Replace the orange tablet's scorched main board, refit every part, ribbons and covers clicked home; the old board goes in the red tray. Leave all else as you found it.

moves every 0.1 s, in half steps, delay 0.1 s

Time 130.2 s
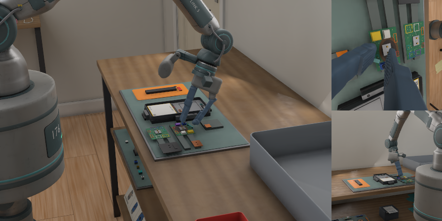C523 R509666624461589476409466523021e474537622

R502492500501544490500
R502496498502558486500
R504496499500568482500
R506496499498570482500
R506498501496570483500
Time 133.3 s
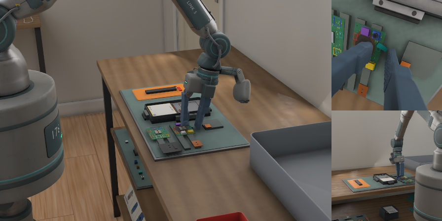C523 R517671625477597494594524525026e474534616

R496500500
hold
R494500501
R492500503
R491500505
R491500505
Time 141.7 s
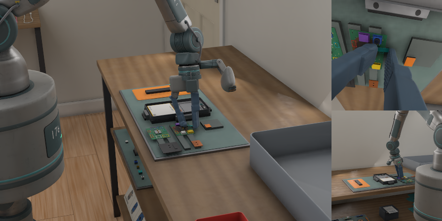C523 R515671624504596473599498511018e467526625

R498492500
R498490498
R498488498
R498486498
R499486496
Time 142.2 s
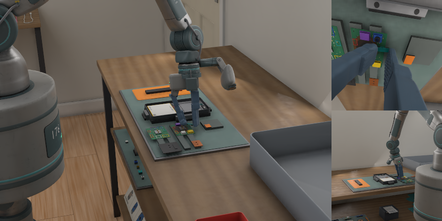C523 R515669624505596473599498511018e466525625

R500488484500496496500
R502492470499494492500
R501494458499492490500
R504496454500492488500
R504496452500492488500
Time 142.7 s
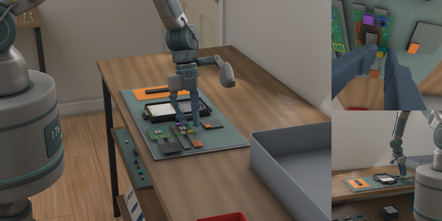C523 R516667617512596474598492516018e465522622

R504496454501492488500
R501498460501492488500
R500500466501492490500
R499504478501494494500
R500506488
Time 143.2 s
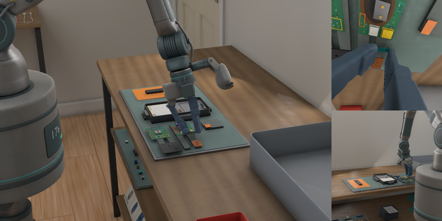C523 R517667607523594476596482523018e465519615

R499506494
R498500498
hold
R496498500500500498500
hold
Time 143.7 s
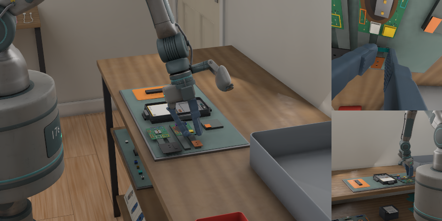C523 R517668606524594476595482524018e465520614

hold
R498502498
R498506498
R498506498
hold
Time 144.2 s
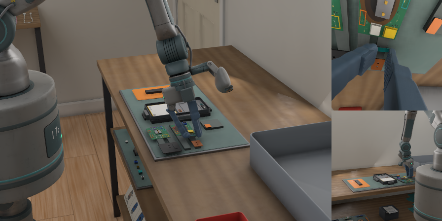C523 R517669606524594476595481524018e466521614

hold
R496498500500500500503
hold
hold
R498498498
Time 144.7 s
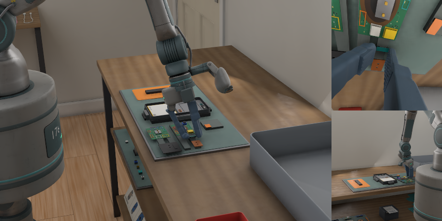C523 R517670606524594476595481524021e466521614

R500496498
R498490498
R498488500
hold
hold
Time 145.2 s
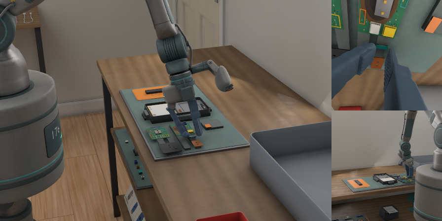C523 R517669606524594476595482523021e466520614

hold
R496492498500496504500
R496488501501492508500
R493488505504486515500
R491488509508478519495
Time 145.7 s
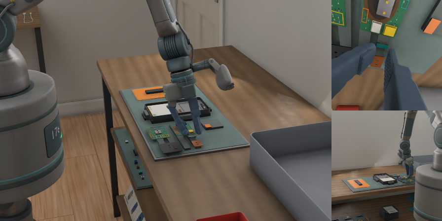C523 R517667606521595477595486528021e465519613

R486490514514470518500
R482492518516466518500
R479494520516462518500
R481496520518460516500
R481498520521462509500
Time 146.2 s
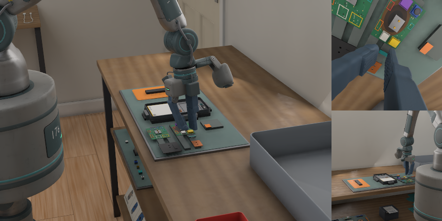C523 R513666611508599493584497554016e464517609

R482498518524466499500
R482498514525468495500
R485498510523470495500
R487498510523470495500
R484498514525468495500
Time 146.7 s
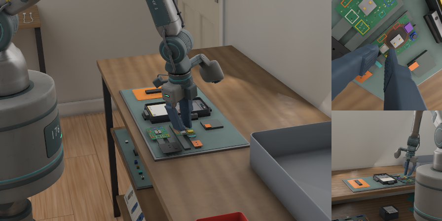C523 R509666615508599514566484574016e464516603

R484500514527466495500
R486500512525470497500
R491502509518478498500
R493506505510486499500
R496508503
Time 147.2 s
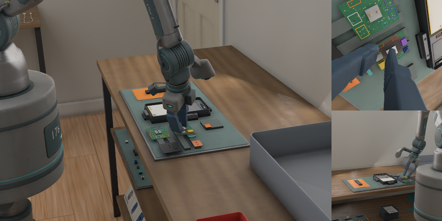C523 R506667618504593537543465583016e466518595

R496506501502498500500
hold
hold
hold
R498504498
R500510498
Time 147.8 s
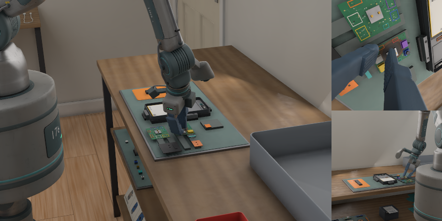C523 R506668619503592538541464584016e468520595

R500510498
R498504500
R498502500
hold
hold
R498502500500500500496
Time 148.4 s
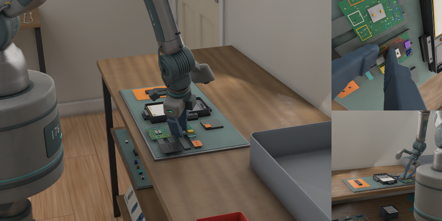C523 R506670618503592538541464584016e469522594

hold
hold
hold
hold
hold
hold
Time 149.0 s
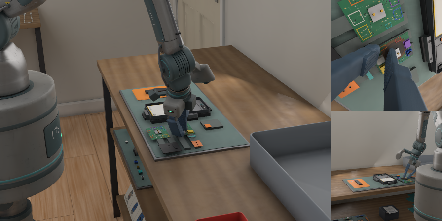C523 R506670618503592538541464584014e469522594

R498500500
R498498500
R498494500
R498492500
R496490500
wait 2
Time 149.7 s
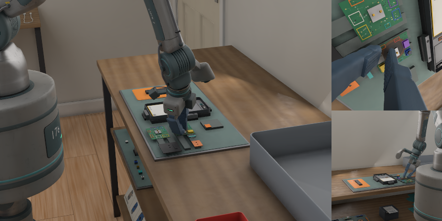C523 R506668618503592538541464584012e468521594

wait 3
R498498502500498500505
R500498504
R500498502500498500500
R498498500
hold
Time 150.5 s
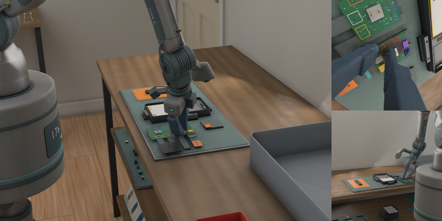C523 R506668619502592538540464584017e468521595

hold
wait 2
R498502502502500498500
R498506502502502498500
hold
R498502500
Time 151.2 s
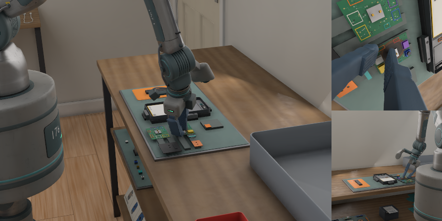C523 R506669619503592539541463584017e469521594

R498504500
R498506500
R498508500
R498510500
R498510500
hold
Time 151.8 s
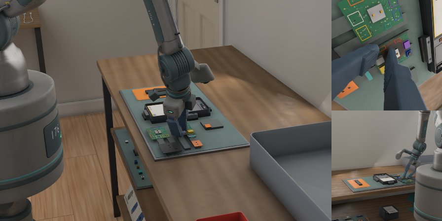C523 R506670618503592539541463584016e469522594

R498510500
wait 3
R498510500502500500497
hold
hold
R498510500500500500496
R498510500500500500509
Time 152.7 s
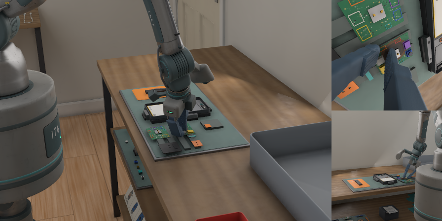C523 R506670618503592539541463584015e469522594

hold
R498510500500500502490
R498510500500500502509
hold
hold
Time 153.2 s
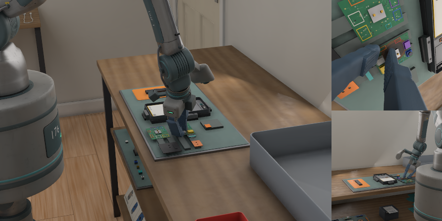C523 R506670618503592539541463583014e469522594

hold
hold
R498506500
R498504500
R498502500
R498498500
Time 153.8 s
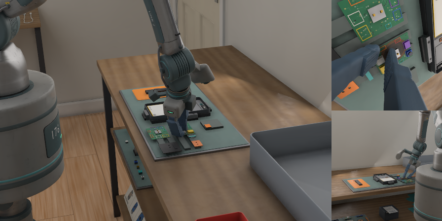C523 R506670618503592539541463583015e469522594

R498496500
R496496501
R496494501
R498492500
hold
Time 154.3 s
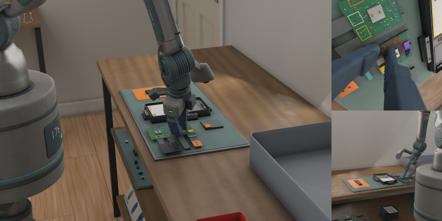C523 R506669618503592539541463583015e469521594

R498496500
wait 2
R494492499
R488490497
R473490493
R457494489
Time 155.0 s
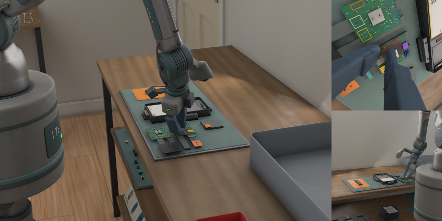C523 R504667618503592539541463583015e467520594

R441498485
R438500482
R443500485
R455502488
R474506495
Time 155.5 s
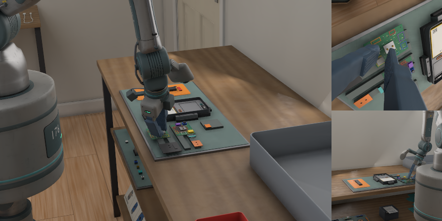C523 R490667614503592539541463583015e464516591

R488508499
R496506500
R498502500500502500500
hold
hold
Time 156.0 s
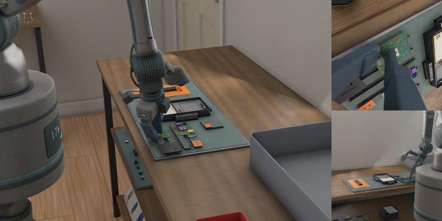C523 R488669614503592539542463583015e465517590

R496498500498500500500
R496500500496500501500
hold
R498500500
R498500500
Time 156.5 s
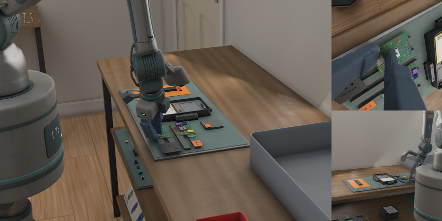C523 R488669613502593538542465584015e465517591

hold
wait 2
R498498500500498500500
hold
R500500500
hold
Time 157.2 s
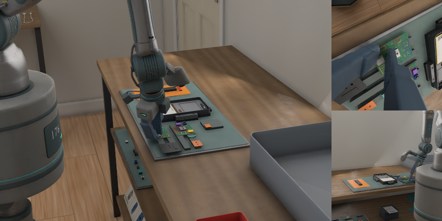C523 R488669613502593538541465584015e465517591

hold
R498500500500500500510
hold
hold
R498498502
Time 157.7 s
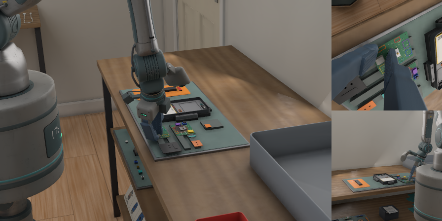C523 R488669613502593538541465584024e465517591

R498498502500500500490
R498494502500500500490
R498492502500500500490
R498492502500500500495
hold
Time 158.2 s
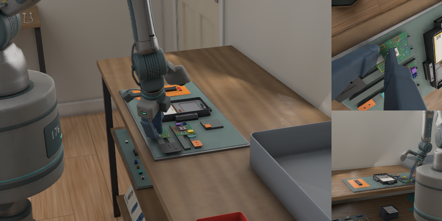C523 R488669613502593537541465584015e465516591

R498498500
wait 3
R500492500500496498506
R504488502498488498500
R512490503499474496500
R521496507497462496500
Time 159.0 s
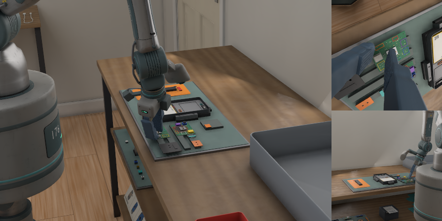C523 R488667613501593537539465585023e464515591

R525498507497452494500
R529498510497444492500
R531498510499440492500
R531498510499440492496
R531498508501440492500
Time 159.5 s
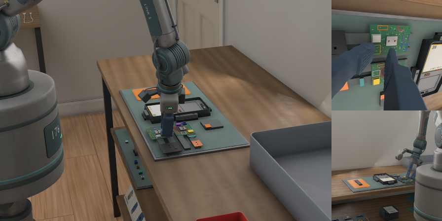C523 R496667616490594533492466594023e466518595

R531498510501440492500
R531498510501442492500
R531496508503442492500
R529498508505444493500
R527498507505446493500
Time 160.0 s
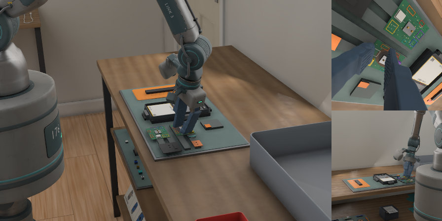C523 R504667618481595526445468577023e470523600

R521498507505456495500
R517500506502466496500
R512504503502478496500
R504506500502490498500
R500504498
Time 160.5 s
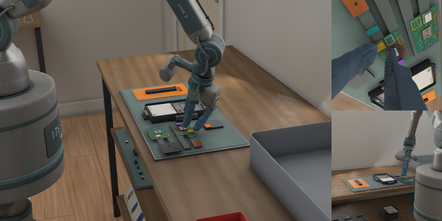C523 R511667620476595521417469546019e473528603

R498500500500500500500
hold
hold
R498504498
R498510498
